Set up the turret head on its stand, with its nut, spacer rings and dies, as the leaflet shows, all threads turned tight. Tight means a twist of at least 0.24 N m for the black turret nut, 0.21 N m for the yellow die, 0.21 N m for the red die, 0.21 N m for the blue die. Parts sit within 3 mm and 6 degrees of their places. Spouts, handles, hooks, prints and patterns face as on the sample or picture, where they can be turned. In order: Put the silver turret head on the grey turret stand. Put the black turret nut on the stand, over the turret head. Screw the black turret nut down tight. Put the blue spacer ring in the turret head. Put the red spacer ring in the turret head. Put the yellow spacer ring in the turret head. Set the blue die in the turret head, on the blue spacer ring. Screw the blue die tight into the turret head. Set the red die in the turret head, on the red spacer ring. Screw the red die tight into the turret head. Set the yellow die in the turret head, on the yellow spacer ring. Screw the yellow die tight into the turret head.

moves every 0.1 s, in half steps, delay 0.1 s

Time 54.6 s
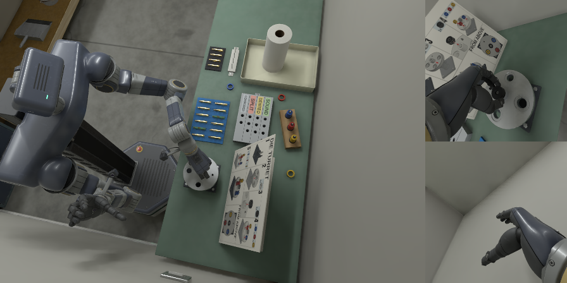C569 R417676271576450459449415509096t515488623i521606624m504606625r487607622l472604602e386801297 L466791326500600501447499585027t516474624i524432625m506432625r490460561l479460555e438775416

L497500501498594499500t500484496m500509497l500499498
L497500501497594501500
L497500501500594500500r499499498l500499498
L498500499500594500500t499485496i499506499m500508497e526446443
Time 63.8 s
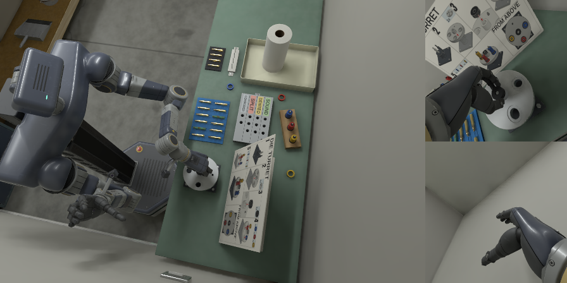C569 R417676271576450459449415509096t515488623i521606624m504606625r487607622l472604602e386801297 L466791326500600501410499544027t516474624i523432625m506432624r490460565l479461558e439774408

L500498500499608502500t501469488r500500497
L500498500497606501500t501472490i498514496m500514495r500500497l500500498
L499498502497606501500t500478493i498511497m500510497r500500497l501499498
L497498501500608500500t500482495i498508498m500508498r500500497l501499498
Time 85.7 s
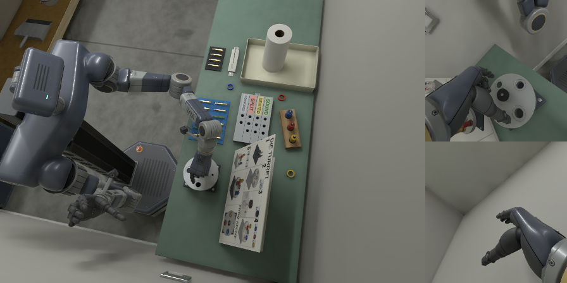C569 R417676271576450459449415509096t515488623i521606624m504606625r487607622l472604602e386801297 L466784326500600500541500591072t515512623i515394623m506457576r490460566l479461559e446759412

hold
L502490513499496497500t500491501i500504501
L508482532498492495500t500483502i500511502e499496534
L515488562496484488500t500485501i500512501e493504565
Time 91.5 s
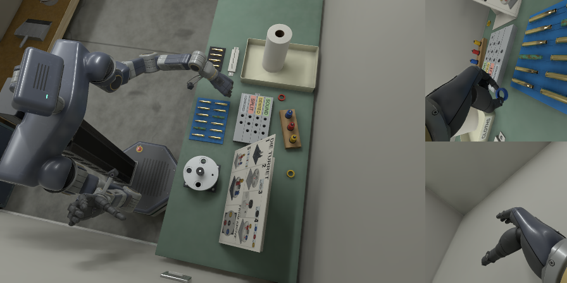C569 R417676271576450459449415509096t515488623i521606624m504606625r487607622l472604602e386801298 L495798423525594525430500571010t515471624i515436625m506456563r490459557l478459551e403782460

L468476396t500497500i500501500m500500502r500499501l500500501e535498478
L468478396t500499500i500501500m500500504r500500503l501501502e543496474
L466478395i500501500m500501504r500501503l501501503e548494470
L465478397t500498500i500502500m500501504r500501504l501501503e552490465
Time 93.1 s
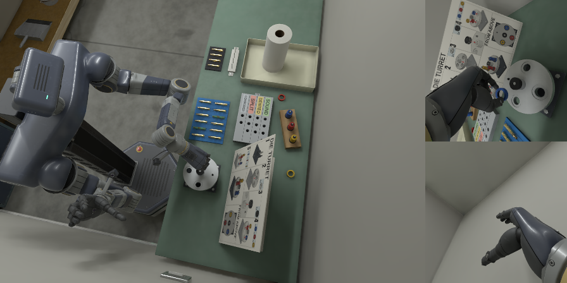C569 R417676271576450459449415509096t515488623i521606624m504606625r487607622l472604602e386801298 L469780330525594524430500572011t515471624i515434626m507457573r490460564l479460558e443766410

L472534414r500500501
L478552435
L487554464
L494544487
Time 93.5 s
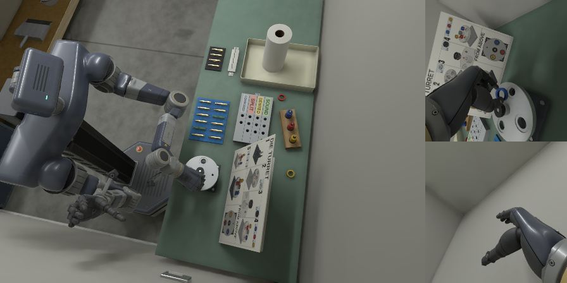C569 R417676270576450459449415509096t515488623i521606624m504606625r487607622l472604602e386801298 L464788313525594524430500572011t515471624i515434626m507457573r490460565l479460558e442765394

L498524499
hold
L499498504
hold
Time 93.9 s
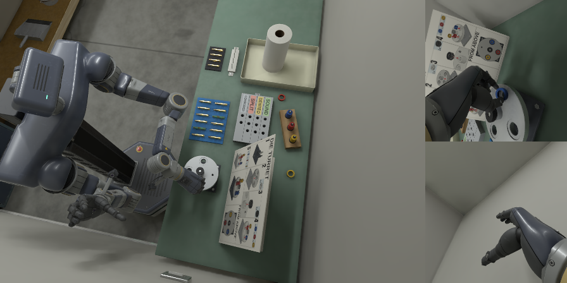C569 R417676271576450459449415509096t515488623i521606624m504606625r487607622l472604602e386801298 L463793312525594524430500572011t515471624i515434626m507457573r490460565l479460558e440768393

hold
hold
L499498504
L498498506
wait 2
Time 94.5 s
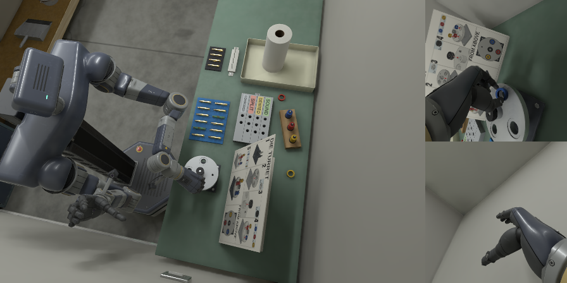C569 R417676271576450459449415509096t515488623i521606624m504606625r487607622l472604602e386801298 L463793312525594524430500572011t515471624i515434626m507457573r490460565l479460558e440768394

hold
L498500499
L499502497
L499504497
L498506499
hold
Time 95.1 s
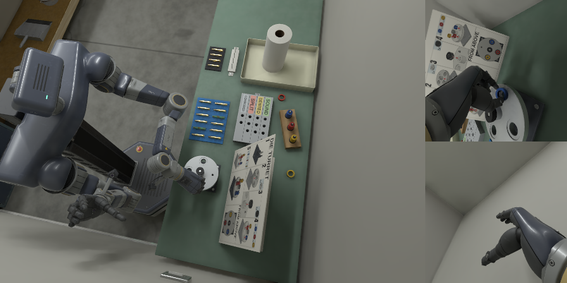C569 R417676271576450459449415509096t515488623i521606624m504606625r487607622l472604602e386801298 L463793312525594524431500572011t515471624i515434626m507457573r490460565l479460558e440768393

hold
hold
L499500504
L498502506
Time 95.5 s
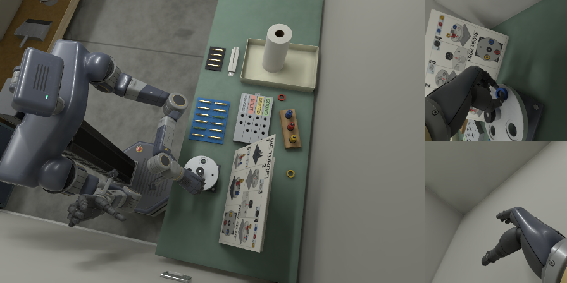C569 R417676271576450459449415509096t515488623i521606624m504606625r487607622l472604602e386801298 L463794311525594524430500572011t515471624i515434626m507457573r490460565l479460558e440768393

Lt501500500i500501500
L499500502500502500500t500501500i500499500
L499500502500500500500t500503500i500498500
L499500502500496500500t500504500i500496500
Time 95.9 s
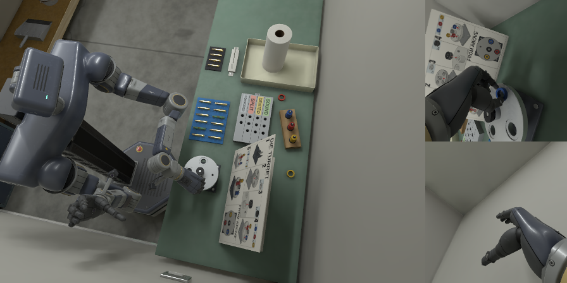C569 R417676271576450459449415509096t515488623i521606624m504606625r487607622l472604602e386801298 L463794312525594524431500572011t515471624i515433626m507457573r490460565l479460558e440768394

Lt500506500i500495500
L497498501500500500500t501511500i500493500
L497494503500502500500t501511500m500500501r500500501l500500501
L499488504
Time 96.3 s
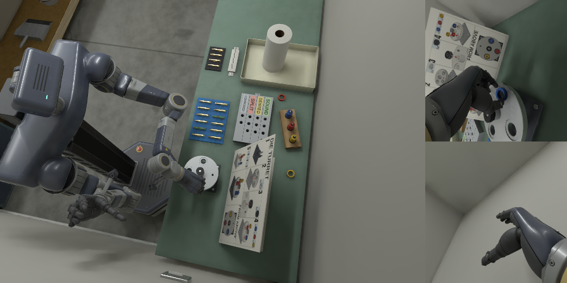C569 R417676271576450459449415509096t515488623i521606624m504606625r487607622l472604602e386801298 L463794312525594524430500571020t515477624i515428626m507456573r490460565l479460558e440768393

L499474502t500501500
L497460501e511476493
L497460501
L499468502
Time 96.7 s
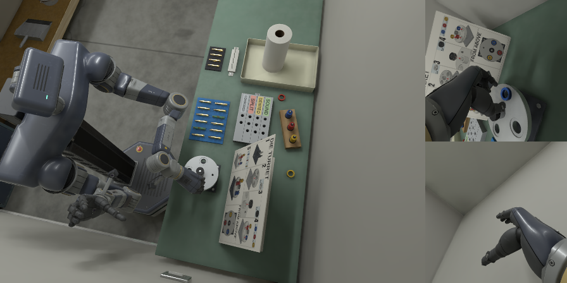C569 R417676271576450459449415509096t515488623i521606624m504606625r487607622l472604602e386801298 L463789312525594524430500572028t515483624i515425626m507456574r490460566l478460559e441766392

L497482501t500499500
Ll501501500
L499498502
L499498502
B500501499
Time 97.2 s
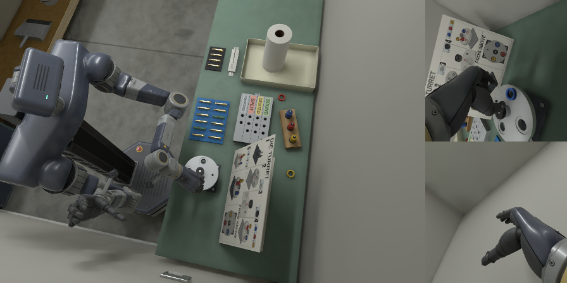C569 R417676271576450459449415509096t515488623i521606624m504606625r487607622l472604602e386801298 L463785312525594524430500572026t515482624i515425626m507456574r490460566l479461560e442763392

B502505492
B506512480
B512520465
B516528453
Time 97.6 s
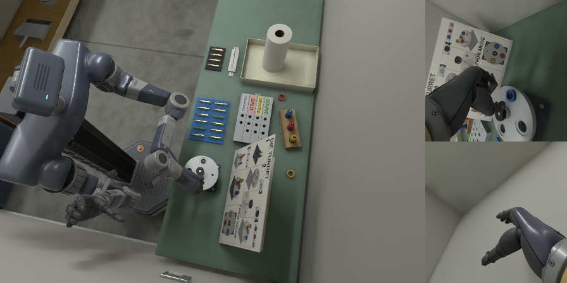C569 R415676270575450456449415511096t515488623i521606624m504606625r487607622l472604602e385801299 L463785310526594524432500574026t515482624i515425626m507456574r490460566l479461559e444763391

B519535442
B522539435
B524541430
B524541429
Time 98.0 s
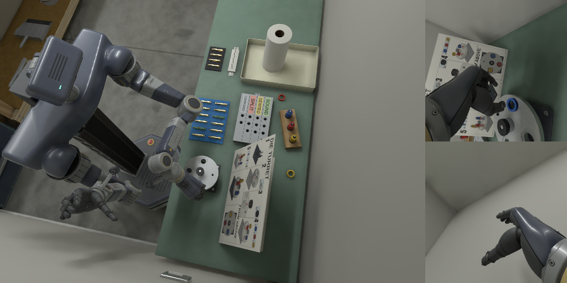C569 R411676273566450445451415520096t515488623i521606624m504606625r487607622l472604602e386801305 L464785304529594519446500584026t515482624i515425626m507456574r490460566l479461559e459763386

B524540430
B522537435
B519533443
B515527454
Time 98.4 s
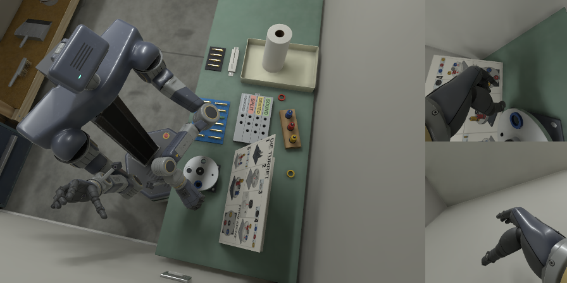C569 R405676276553450432457415529096t515488623i521606624m504606625r487607622l472604602e387801313 L464785295532594512465500594026t515482624i515425626m507456574r490460566l479461559e476763376

B511520466
B506512480
hold
hold
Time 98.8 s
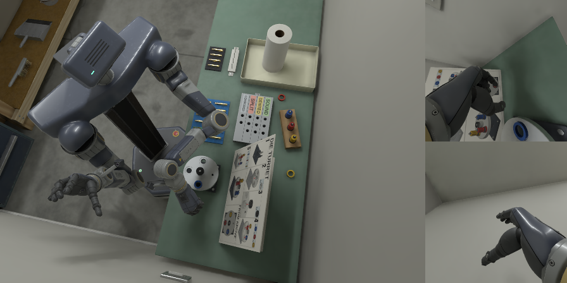C569 R402676278545450426460415534096t515488623i521606624m504606625r487607622l472604602e388801317 L463785290533594508476500597026t515482624i515425626m507456574r490460566l479461559e484763370

hold
hold
hold
hold
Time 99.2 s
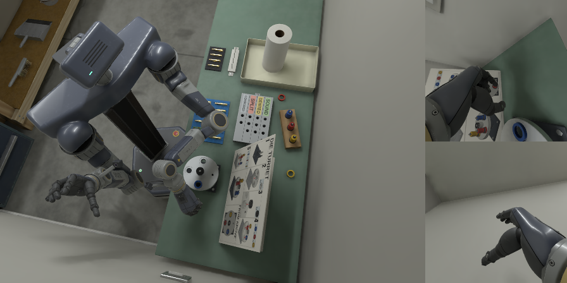C569 R401676278545450426460415534096t515488623i521606624m504606625r487607622l472604602e388801317 L462785290534594508476500597026t515482624i515425626m507456574r490460566l479461559e484763370

hold
hold
L504488512t500502500i500498500
L514478528500498500500t500503500i500497500
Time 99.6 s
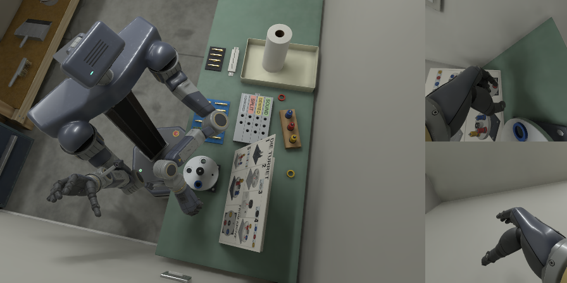C569 R401676278545450426460415534096t515488623i521606624m504606625r487607622l472604602e388801317 L462785290534594508476500597026t515482624i515425626m507456574r490460566l479461559e484763370

L529478552500496500500
L541482573500494500500
L547488586500492500500
L549492591500490500500e537520570
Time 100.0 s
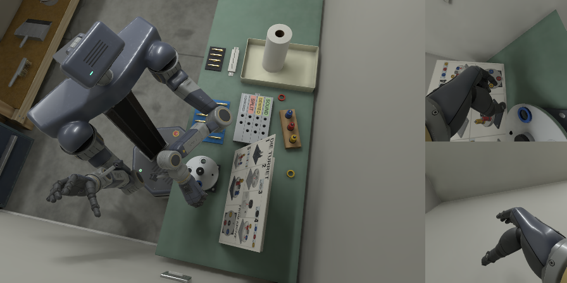C569 R401676278545450426460415534096t515488623i521606624m504606625r487607622l472604602e388801317 L468781300533594509473500596030t515484624i515422626m507456574r490460566l479461559e489765376

L550496593500490500500e535518576
L550498593500492500500e528524579
L550500593500492500500e520526583
L550500593500490500500e514524587
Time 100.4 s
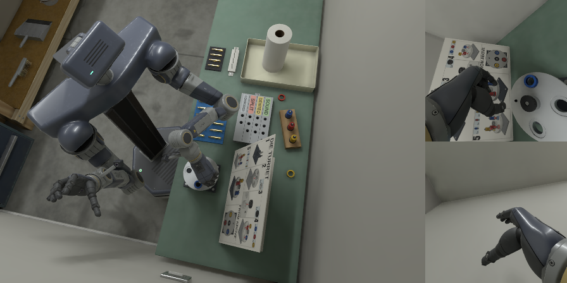C569 R401676278545450426460415534096t515488623i521606624m504606625r487607622l472604602e388801317 L479780320533594510467501594030t515484624i515422626m507456574r490460566l479461559e496770393

L550500593501490498500e507522589
L551500591501490498500e501522591
L551500591502492501500e494522593
L549498591502492501500e485522594
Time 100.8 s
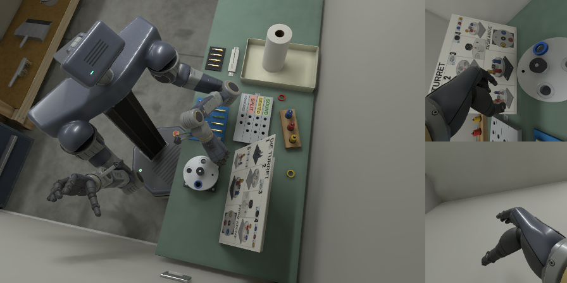C569 R401676278545450426460415534096t515488623i521606624m504606625r487607622l472604602e388801317 L491780341532594512460502592030t515484624i515422626m507456574r490460566l479461559e497776414

L549498591500490500500e475522593
L549500591500490500500e464522591
L551500591500492500500e458522587
L551500591501492498500e449520580
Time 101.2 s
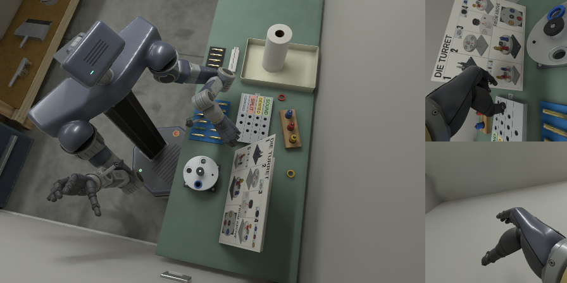C569 R402676278545450426460415534096t515488623i521606624m504606625r487607622l472604602e388801317 L502780362531594514454502589030t515484624i515422626m507456574r490460566l479461559e491781435

L554502588501490498500e444520570
L557504585500490500500e441518560
L560510584500490500500e443518550
L563514581500492500500
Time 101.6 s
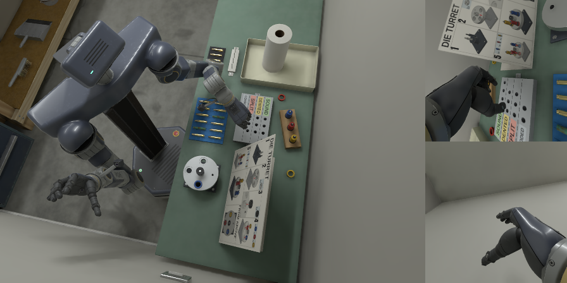C569 R402676278545450426460415534096t515488623i521606624m504606625r487607622l472604602e388801317 L514780381530594516448502585030t515484624i515422626m507456574r490460566l479461559e479786451

L567518576500492500500
L570520573501490498500
L572524567501490498500
L575528564499492497500e483500513
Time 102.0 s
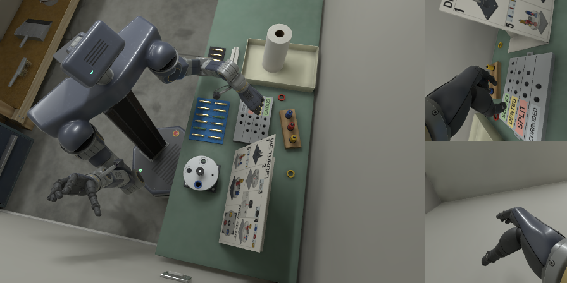C569 R402676278545450426460415534096t515488623i521606624m504606625r487607622l472604602e388801317 L529785399529594518442503582031t515484624i515422626m507456574r490460566l479461559e468789457

L577532558499492497500e492496512
L578536556501490498500e500494506
L579538554501490498500
L575540551501492498500
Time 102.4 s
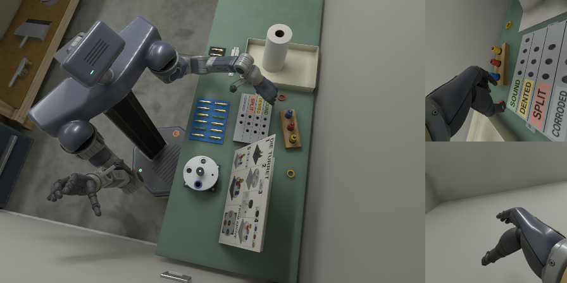C569 R402676278545450426460415534096t515488623i521606624m504606625r487607622l472604602e388801317 L547792412528594519437503578031t515484624i515422626m507456574r490460566l479461559e466788460

L569540545499492497500
L559540537498492499500
L538534524
L520526511501498498500
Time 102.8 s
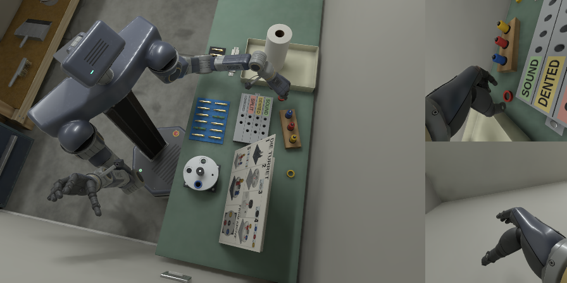C569 R402676278545450426460415534096t515488623i521606624m504606625r487607622l472604602e388801317 L562802423527594520432504573031t515484624i515422626m507456574r490460566l479461559e469787459

L506514502
hold
hold
hold
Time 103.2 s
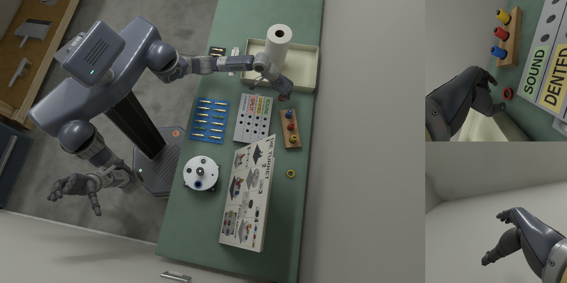C569 R402676278545450426460415534096t515488623i521606624m504606625r487607622l472604602e388801317 L565806425527594521432504573031t515484624i515422626m507456574r490460566l479461559e469788458

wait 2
L496498499
L495496496
hold
L496498499
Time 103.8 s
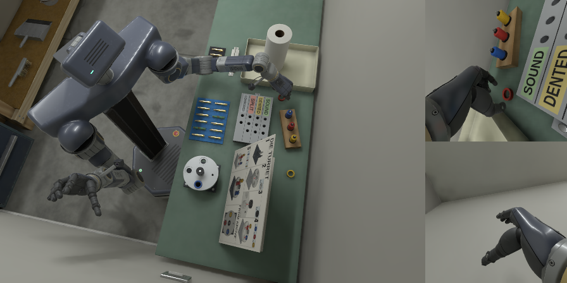C569 R402676278545450426460415534096t515488623i521606624m504606625r487607622l472604602e388801317 L565805424527594521432504573031t515484624i515422626m507456574r490460566l479461559e469788458

hold
hold
L497510501t500497500i500503499
L499522502t500492500i500508499m500500499r500500498l500499499
L499526502t500497500i500503500m500500501r500501500l500499500e492506499
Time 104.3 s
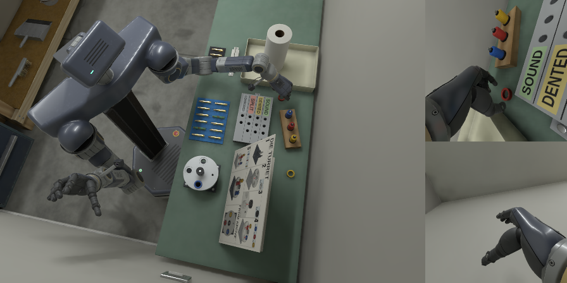C569 R402676278545450426460415534096t515488623i521606624m504606625r487607622l472604602e388801317 L565807424527594521432504573028t515483624i515424625m507456574r490460566l479461559e468788458

L497522501t500498500i500502500r500500501
L496516499t500497500i500503500r500500501l500500501
L496512499i500504500
L497506501501498498500t500496500
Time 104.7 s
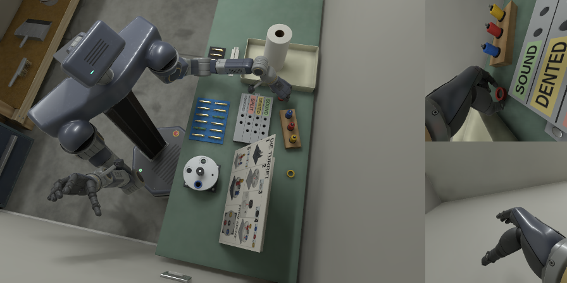C569 R402676278545450426460415534096t515488623i521606624m504606625r487607622l472604602e388801317 L565812424527594521432504573021t515478624i515429625m507457575r490460566l479460560e466790457

Lt500496500i500504500
Lt500501500i500501500
L500502500500502500500t501494499i501506499m500500498r500500499l500500499
Lt501488497i501513497m500500497r500500497l500500497
